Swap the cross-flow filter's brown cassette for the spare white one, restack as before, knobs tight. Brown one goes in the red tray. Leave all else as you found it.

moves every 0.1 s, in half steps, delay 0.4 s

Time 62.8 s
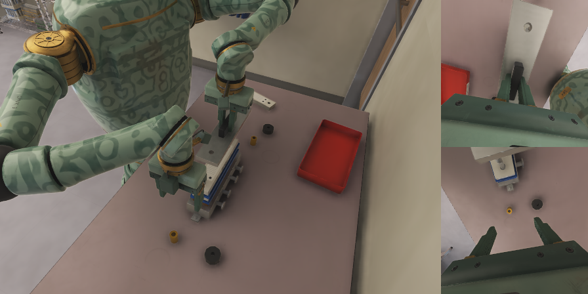C545 R484638345501600500592499460080e415591322 L512628391499600500409499541016e544562455

R537508591 L571554520
R537508591 L572554518
R537508591e578508539 L568560518
R536510588e574512544 L560564515
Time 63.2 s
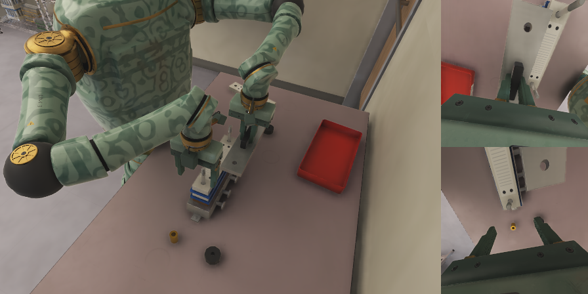C545 R491640362500600499592500460080e426591324 L526641395499600500409499541016e549571461

R531524578 L550572512
R522542559 L538578509
R511548537 L523574506
R503540517 L509564501
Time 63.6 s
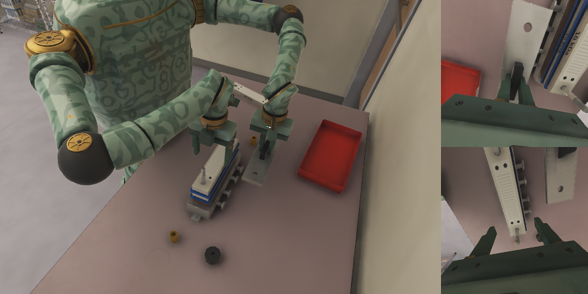C545 R500642381500600499592500460080e444591331 L542657398499600500409499541016e553583467

R498522506 L501546498
R497508501 L497524498
L496502499
L496492499
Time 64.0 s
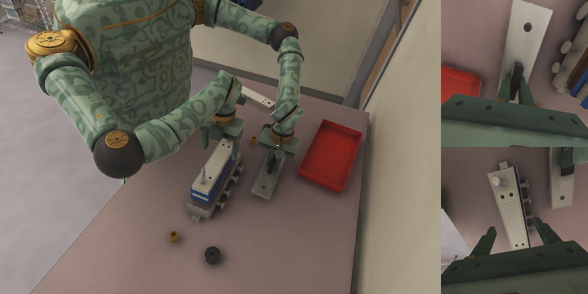C545 R505651393500600500592500460080e455597339 L550676401500600500409499540016e553596469

hold
hold
hold
hold
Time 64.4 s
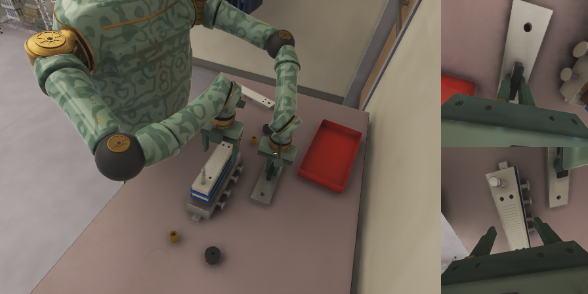C545 R505653393500600500592499460080e455599340 L550683401500600500408500540016e551601467

hold
R496496502
hold
R496498502
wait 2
R497508501 L499500502500500500520
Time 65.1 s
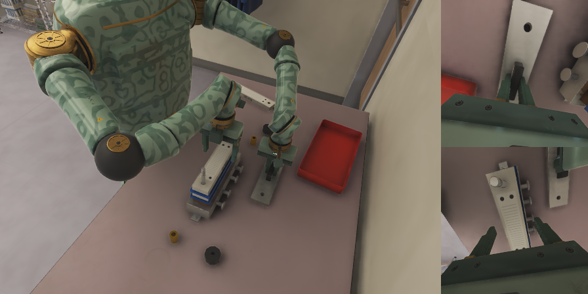C545 R505653393501600500592499460080e455599340 L550683400500600500408500540016e551601467

R497520501
R497536501
R500548500
R499554502 L499500502
R497552501e489544509
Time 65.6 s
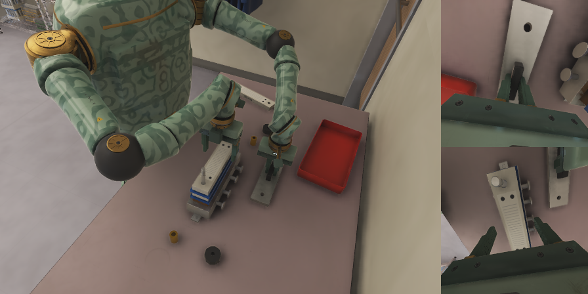C545 R504654393500600500592499460080e454601340 L550683400500600500408500540036e551601467

R497540501500502500500
R497526501
R499512502
hold
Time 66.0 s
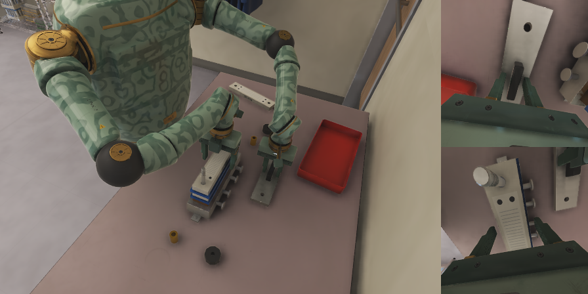C545 R504664393500600500592500460080e453606341 L550683400500600500408500540036e551601467

R500498500
R500498500500500500460
R500498500500500500460
R500498500500500500460
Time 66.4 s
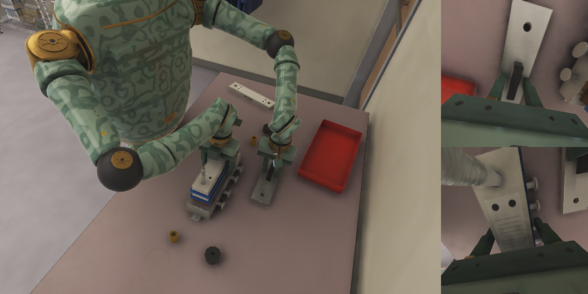C545 R504670393500600500591500459080e452612342 L550683400500600500408500540036e551601467

R499498502500500500490
R499496502500500500490
R500486500500500500490
R500472500
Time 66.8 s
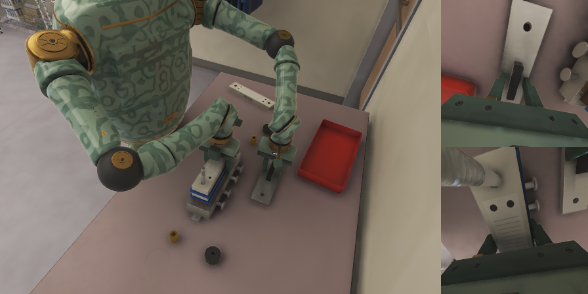C545 R504670393500600500591500459060e452612342 L550683400500600500408500540036e551601467

R500450500
R499432502
R499424502
R499426502
R500426500
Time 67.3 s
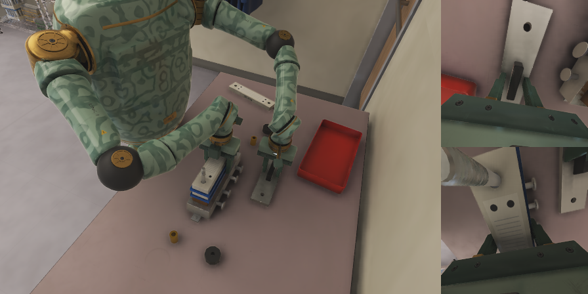C545 R504668393500600500591500459060e452610342 L550683400500600501408500540036e551601467

R500424500e506450495
R499424502
R499424502 L499496502
R498424496 L499486502
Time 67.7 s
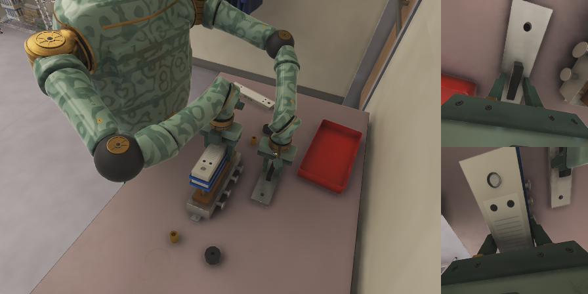C545 R504653393500600500591500459060e454599339 L550683400500600500408500540036e551601467

R495424489 L500470500
R486442468 L496444499
R476464447 L487426498
R466486426 L465432491
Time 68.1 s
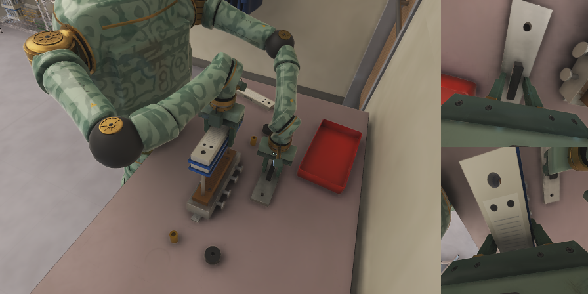C545 R504637393500600500591500459060e456587339 L550683400500600501408500540036e551601467

R459502408500500500500e424520455 L439448482502500501534
R456510402 L418470475
R453512402 L407488470500500500500
R455512403 L403496472
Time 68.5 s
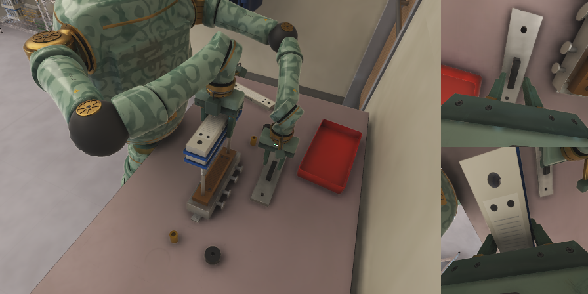C545 R500624384500600500591500459060e446578332 L548670400500600500408500540036e553593468

R456512402 L401494471
R456512402 L402494469
R455510403 L404498470
R460508414 L415504475
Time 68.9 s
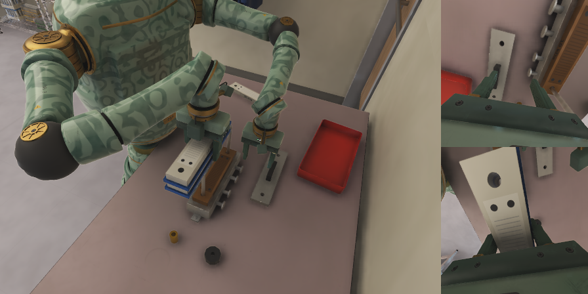C545 R492626365500600501591500459060e432582325 L533664395500600500408500540070e551590462

R467508428 L433510481
R476504450 L459518489
R486502471 L482522495
R495498487 L496516499
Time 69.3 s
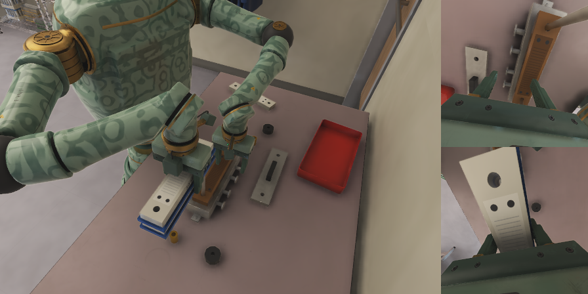C545 R482629344500600501591500460060e414586321 L511664388500600500408500540070e543589449

hold
hold
hold
hold
